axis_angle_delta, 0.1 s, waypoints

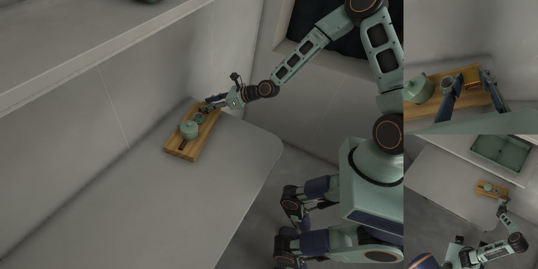R 630 -187 73, 85 -3 -53, -5 -100 -2, 46. Camera 378 553 748, 24 -62 -75, -94 -35 -1

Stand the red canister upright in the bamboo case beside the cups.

position: 0.0 0.0 -0.9; gripper: 3.4
